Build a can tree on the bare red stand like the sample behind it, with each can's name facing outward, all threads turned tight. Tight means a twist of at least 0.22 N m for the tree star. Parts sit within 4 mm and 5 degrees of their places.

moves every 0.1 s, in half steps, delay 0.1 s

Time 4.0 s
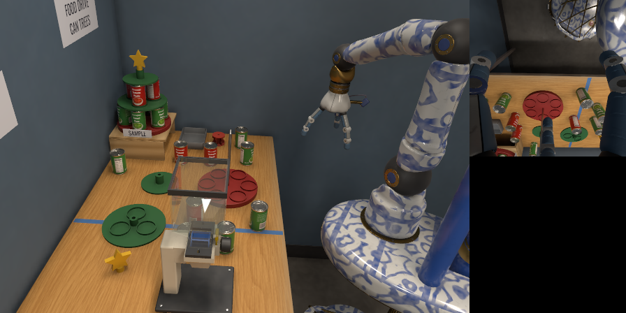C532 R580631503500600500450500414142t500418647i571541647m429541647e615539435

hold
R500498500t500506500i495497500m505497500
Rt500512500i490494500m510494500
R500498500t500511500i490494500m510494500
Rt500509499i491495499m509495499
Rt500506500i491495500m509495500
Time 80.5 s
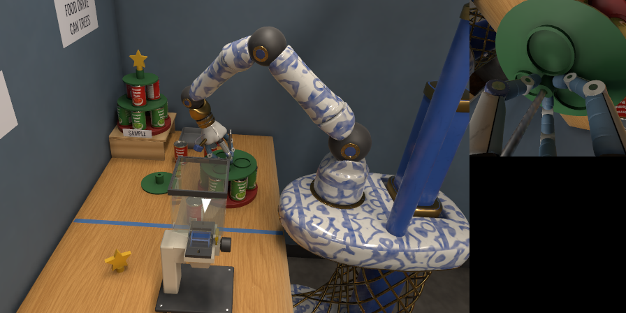C532 R498664509548588499458524588022t500481646i514508645m482510646e521557474

R500508500
Ri497500499m510491494
hold
R502502499
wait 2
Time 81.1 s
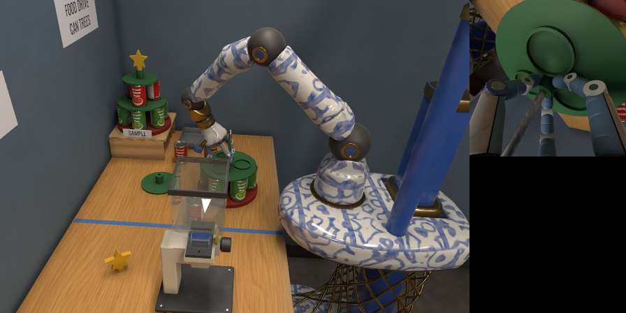C532 R498666509548588499458524588022t500480646i514508644m482510646e520557475

R500498500
R500494500t499508497i498500500
R500496500500496500500
R500498500500492500500
R500500500
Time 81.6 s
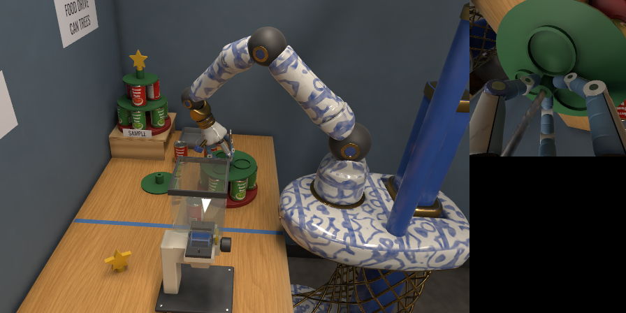C532 R498665509548588500456524587022t500481646i514509645m482510646e521557474

R500502500
hold
hold
hold
Rt500504498i499499500m505495497
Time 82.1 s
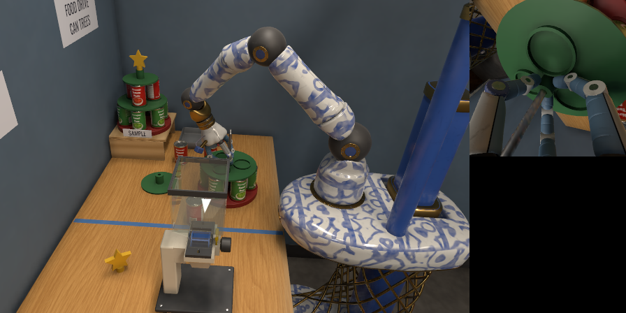C532 R498665509548588500455524586022t500481646i514509645m482510646e520557474

R500496500t500501500i499500500m500499500
R497492499t500499500i501501500m499500500
R493486499
R482466500t500499500i501501500m500500499
R473448500t500499500i502501500m499500500
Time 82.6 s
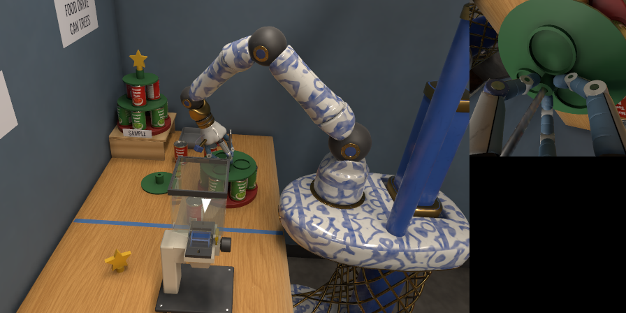C532 R498664509548588500455524586025t500479646i515509645m480511647e521556474

R475446504498496501500t500492500i508504501m494504500
R476454510496490505500t500497500i504502501m498502500
R454480524488476513500t500493500i508504501m495504500
R428508539482462518500t500490500i511506501m492505500
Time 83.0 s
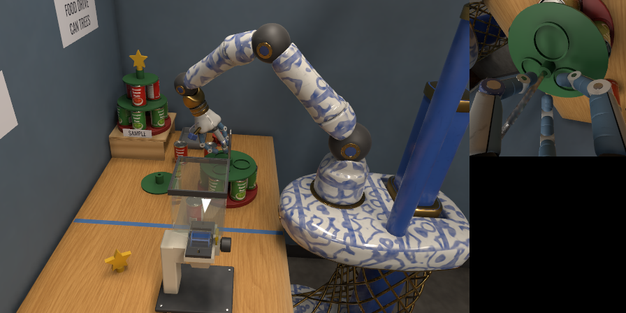C532 R492653510546589501452524584034t500474646i520512646m477513647e523554474

R416524547483456520500t500484500i515508501m487508500
R418526551484454522500t500487500i513507500m488507500
R425524556485452523500t500492500
R431526567488452524500
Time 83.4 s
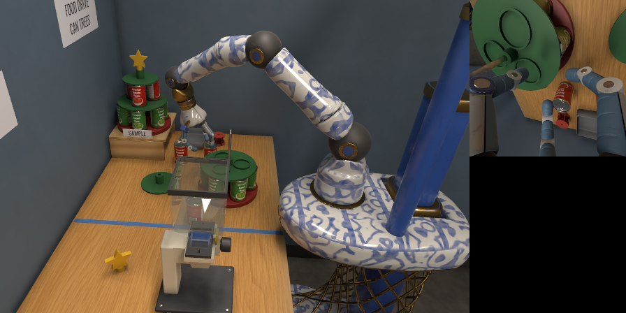C532 R475656519533594501425525562062t500460647i533519647m466519647e519562482

R437526575490450525500i502501500
R443526578490448525500
R451526584493448526500
R458526584497450524500
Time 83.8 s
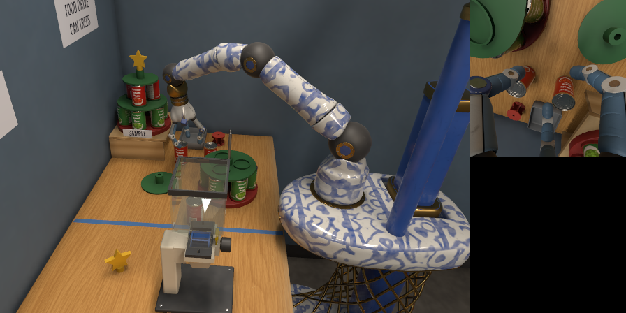C532 R460662535516599501405515527069t500457647i537521646m463521647e517572494

R465520572499458521500
R474516554501470515500
R486510530500484509500
R496504511502494504500
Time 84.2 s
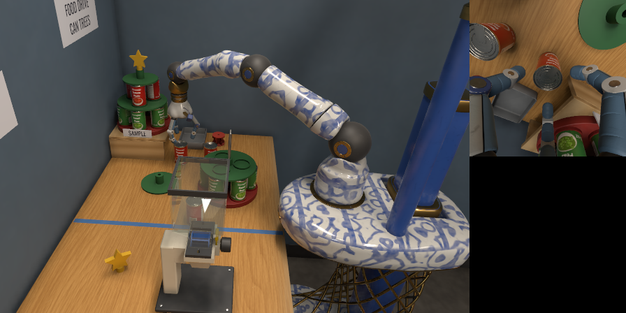C532 R452666550501600501400501497070t500457647i537521646m463521647e517584504

hold
hold
hold
hold
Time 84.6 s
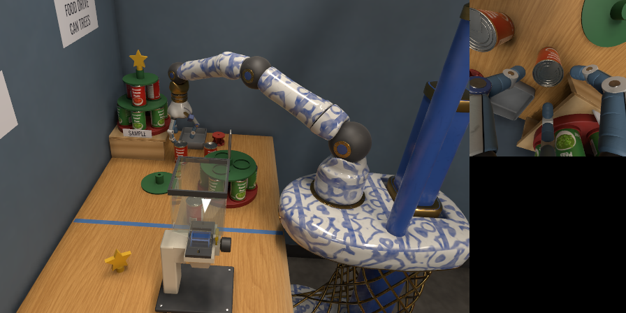C532 R452667552499600502400499494070t500457647i537521646m463521647e517584505

R499500498
R497500499
hold
hold
hold
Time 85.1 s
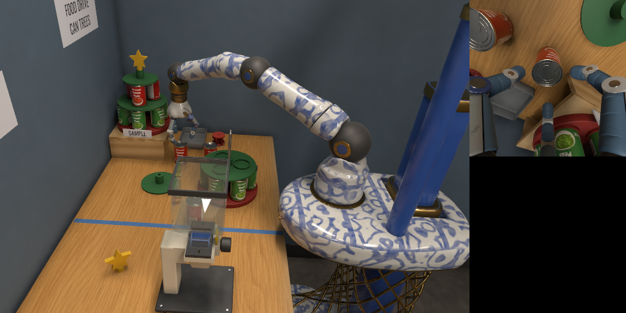C532 R451667551499600502400499494070t500457647i537521646m463521647e517585505

R502526499498502501500
R502552499498504501500
R501560502
R500552500
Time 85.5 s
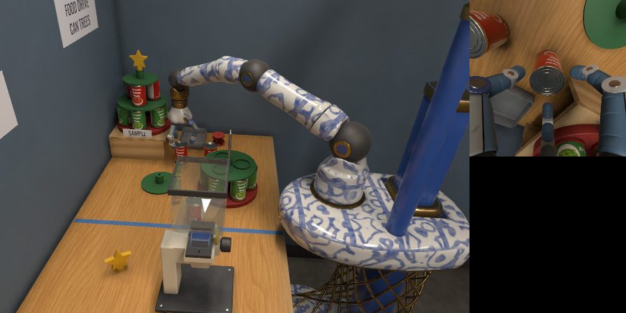C532 R452674551499600501400499496070t500457647i537521646m463521647e517587506

R500530500
R500510500
hold
Rt500503500i498499500m502499500
Rt500508500i493496500m507496500
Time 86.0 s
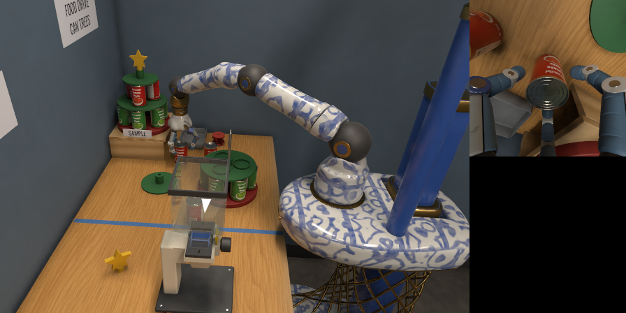C532 R452680551499600501400499496070t500457647i537521646m463521647e516591506

Rt500512500i490494500m510494500
Rt500512500i490494500m511494500
Rt500502499i497499499m503498499
Rt500505498i493496498m507496497
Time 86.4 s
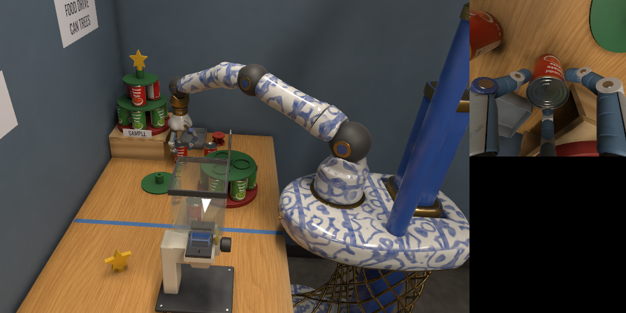C532 R452680551499600501400499496050t500468647i529517647m471517647e516591506

Rt500510496i487492495m514492494
Rt500513495i484490493m517490493
Ri484491494
Rt500512496m515491494
hold
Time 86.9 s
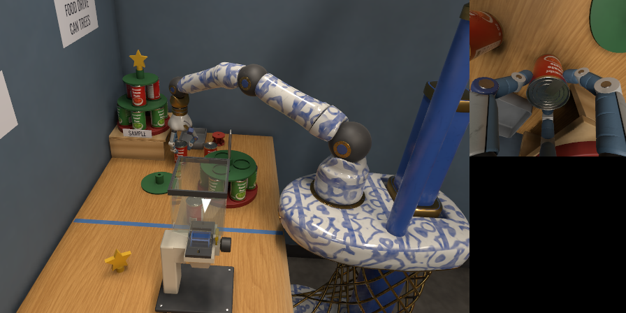C532 R452680551499600501400499496047t500469645i528516646m472516646e516591506

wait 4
R502496499
hold
hold
hold
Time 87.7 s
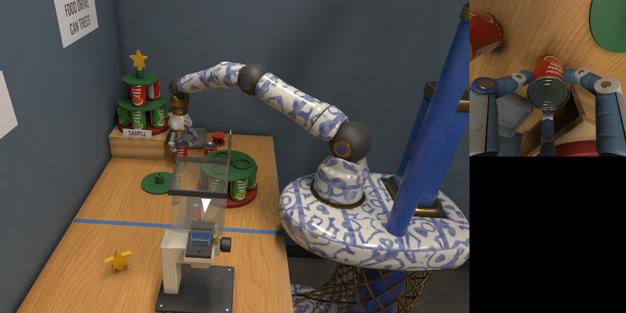C532 R452680551499600501400499496047t500469646i528516646m472516646e516590506

R498470501
R498438501
R501412497
R505400493
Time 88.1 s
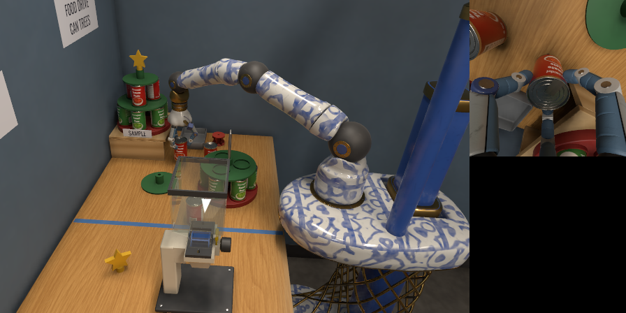C532 R451673552499600501400499496047t500469646i527516646m472516646e517587506

R511402474500504500500
R520412452500510500500
R529436429500516500500
R537462414498522501500
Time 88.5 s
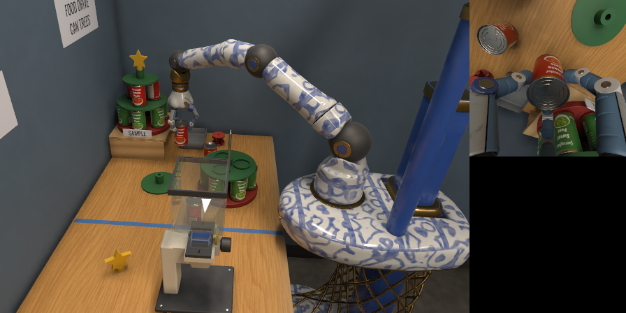C532 R454653546498600501400498499047t500469646i527516646m472516646e521572501

R543482408497526499500
R549492408499526498500
R557494410499524498500
R566494417497524499500
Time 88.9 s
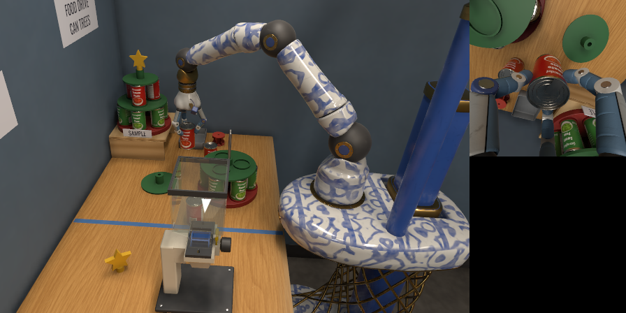C532 R463648527498600502402498517047t500469646i527516646m472516646e530553488

R575494426497524499500
R579494431499522498500
R584494435499522498500
R583498442497522499500
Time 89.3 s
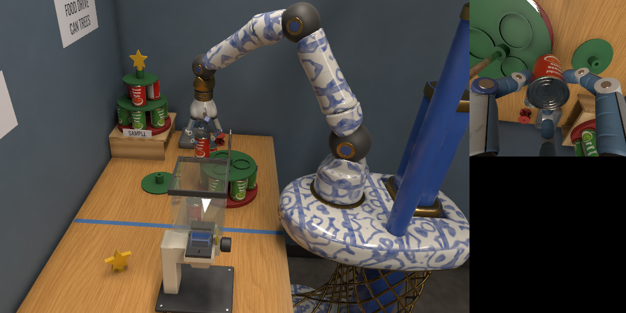C532 R479647510498600502406498534047t500469646i527516646m472516646e542541477

R563508457497518499500
R539516471499512498500
R518514486
hold
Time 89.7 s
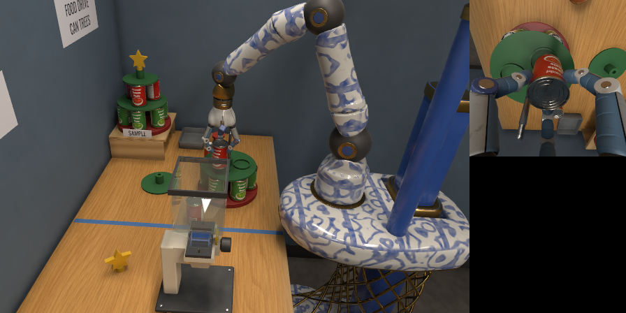C532 R492648500499600502411498546047t500469646i527516646m472516646e552535470

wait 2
R500498500
Ri485490494
hold
R503500501
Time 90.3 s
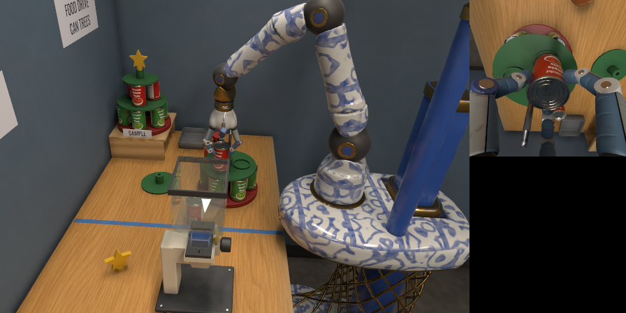C532 R493649499499600502411499546047t500469646i527516646m472516646e552535470

R504504503
R503510501
R500514500
R500514500
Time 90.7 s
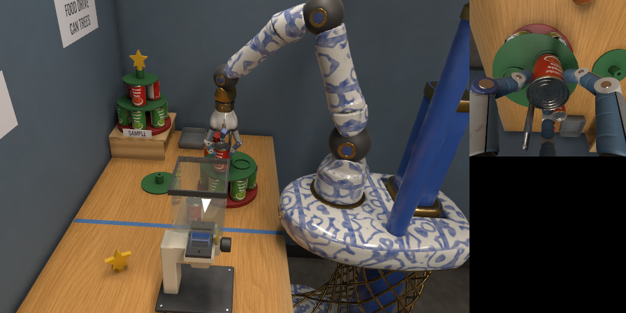C532 R494650500499600502411499546047t500469646i528515646m472516646e551535471

R500510500
hold
hold
R500498500
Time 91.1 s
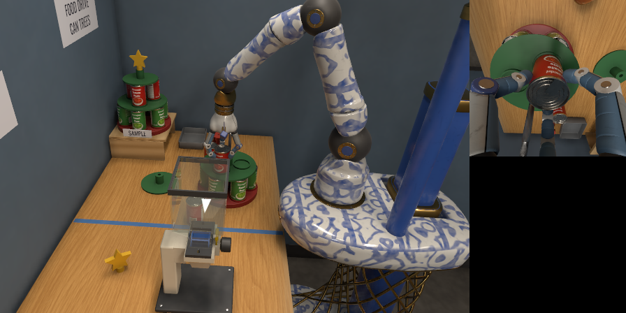C532 R494652500499600501411499546047t500469646i528515646m472516646e550536471

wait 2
Rm514490495
R500500500t500507498i490494496m509494497
Rt500501500i498499500m502499500
Rt500499500i501500500m500501500
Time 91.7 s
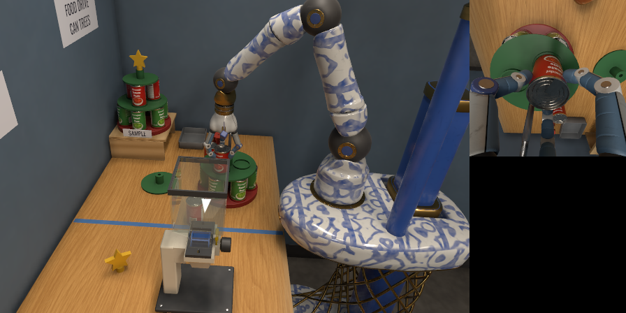C532 R494652500499600501411499546048t500468646i528516646m472516646e550536471

Rt500499500i501501500m499501500
Rt500498500i502501500m499501500
Rt500498500m498501500
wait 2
R500492500t500499500i502501500
R500468500t500498500m499501500
